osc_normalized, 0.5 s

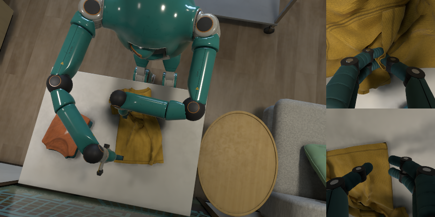R 638 -79 80, 2 11 -99, 0 -99 -11, 26, tips 0 -22 145, 12 21 147, -12 21 146. L 406 -64 39, 0 1 -100, 100 -3 0, 0, tips 0 7 146, 12 -3 147, -12 -5 147. Base. Camera 605 156 1179, -20 -4 -98, -17 99 -1

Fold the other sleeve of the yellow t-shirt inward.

[-0.188, -0.135, 0.037, -0.066, 0.000, 0.079, 0.47, 0.000, -0.023, -0.001, 0.000, 0.029, 0.002, 0.000, 0.026, 0.000, -0.022, 0.184, 0.226, -0.001, 0.000, -0.287, 1.00, 0.000, 0.000, 0.000, 0.000, 0.000, 0.000, 0.000, 0.000, 0.000, 0.000, 0.000, 0.000]
